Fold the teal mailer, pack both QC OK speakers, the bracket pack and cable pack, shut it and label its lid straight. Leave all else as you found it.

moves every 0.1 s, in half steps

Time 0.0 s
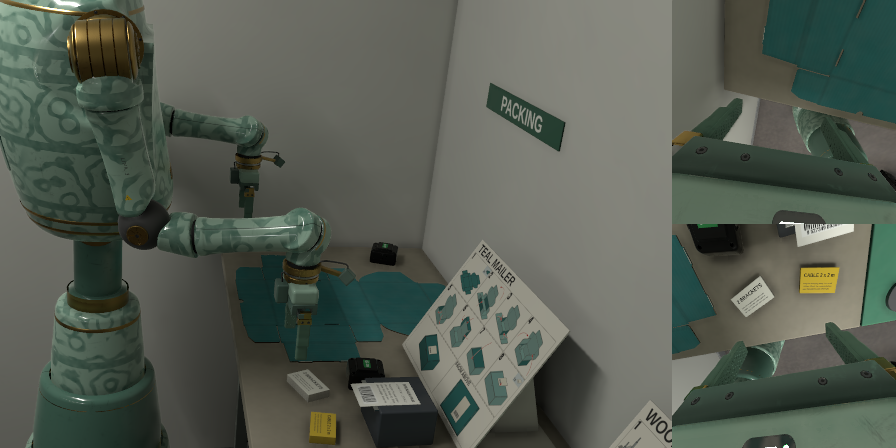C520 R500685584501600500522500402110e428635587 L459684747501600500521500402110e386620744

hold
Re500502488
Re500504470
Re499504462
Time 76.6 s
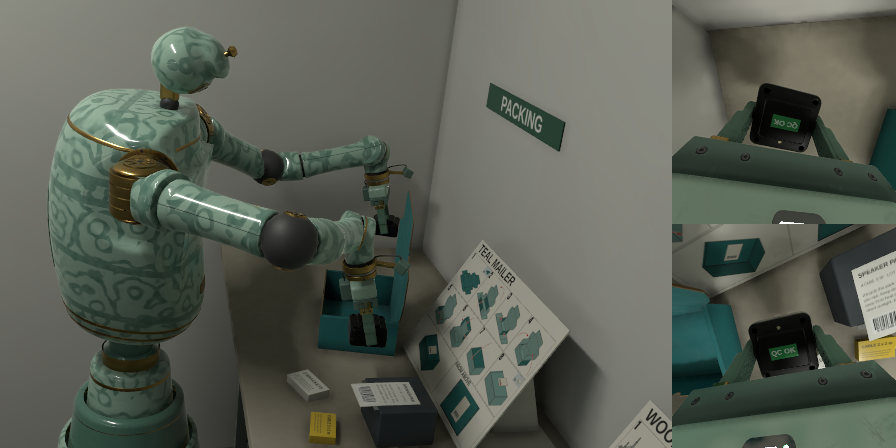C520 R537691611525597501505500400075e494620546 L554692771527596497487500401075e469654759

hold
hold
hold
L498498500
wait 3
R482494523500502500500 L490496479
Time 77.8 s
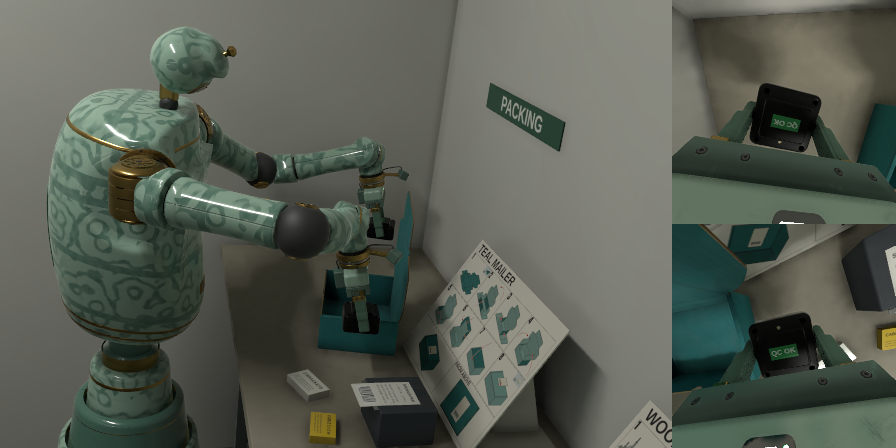C520 R535691626525597500501500400075e500619559 L550692761528596497489500401075e464657761

R522498601 L478498451
R522498601502504498500 L478496447500498500500
R522498601502504498500 L478494447500496500500
R522504601500504500500 L478496449
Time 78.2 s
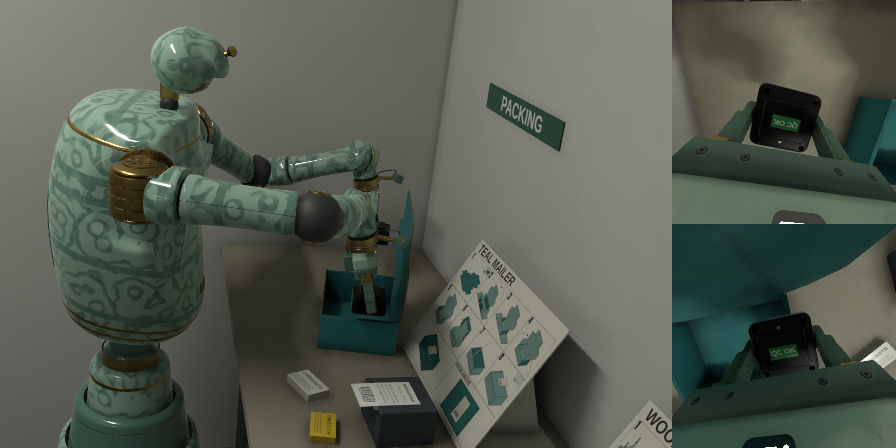C520 R540691648525597499498500400075e504621581 L546691750528596498492500400075e461659762

R523514595500504498500 L480496449498498502500
R521546563 L480496449498498500500
R516580527 L480496449500496500500
R514596505 L478496447
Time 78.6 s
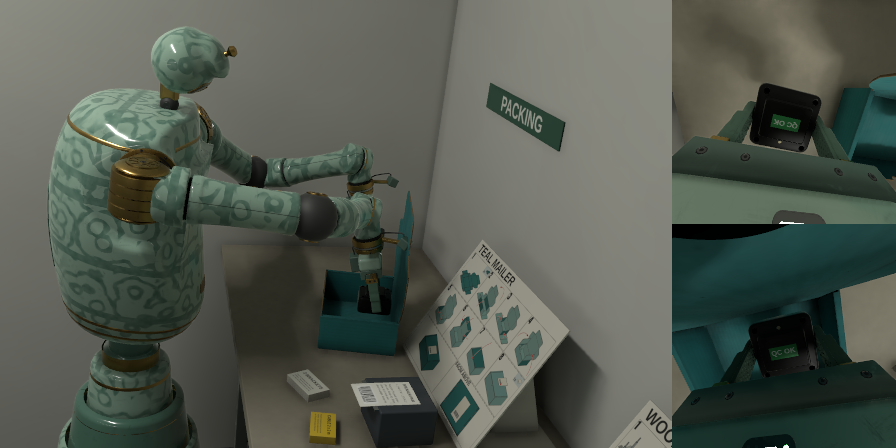C520 R544701662525597498496499400075e502629598 L541691739528596498494500400075e460660762

R512592499 L480496447500498500500
R506568498 L480496451500496500500
R502540496500500500512 L480496453e505508490
R500516496 L486496471
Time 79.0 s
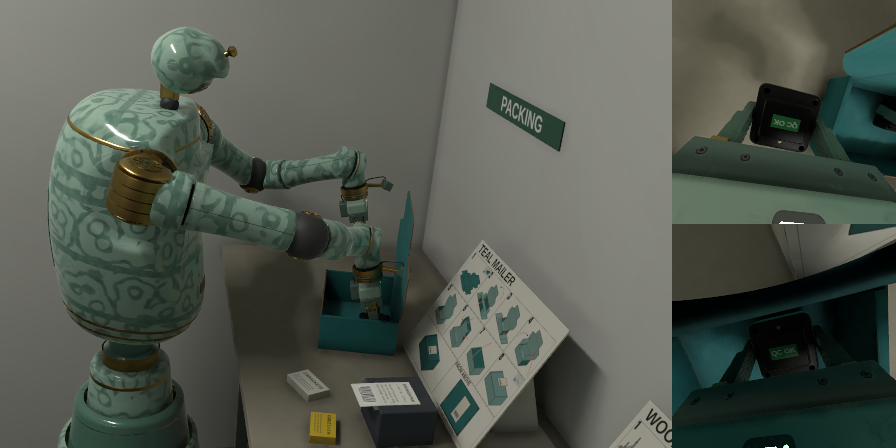C520 R546715663525597499496500400086e499639602 L537690728528596500496501400075e461661760

L495498488498500500500
hold
hold
hold
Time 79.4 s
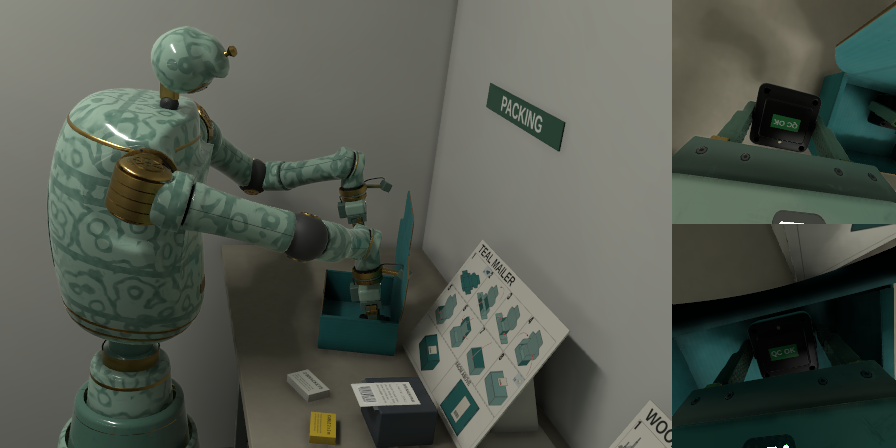C520 R545716663525597499496500400087e499640602 L537690727528596499496500400075e461661760

R496454498500498500500 L499498490
R490408499500498500516e520438472 L501498480
R483392493500496500500e519424462 L502496476
R475402482500494502500 L502498476
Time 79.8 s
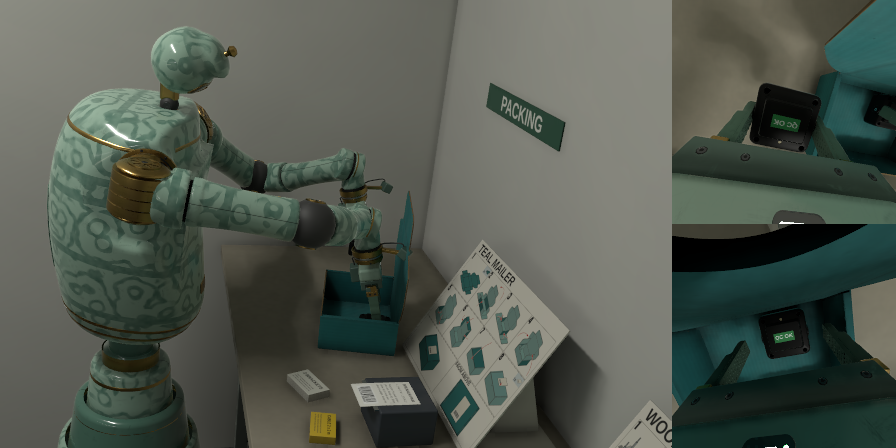C520 R544701662526597499498500400103e502629597 L537690724528596499496500400075e462662759

R462434453500486504500 L502498476
R452470421498478506500 L502498472
R445492406498474506500 L506498443
R445500404498474506500 L510498413
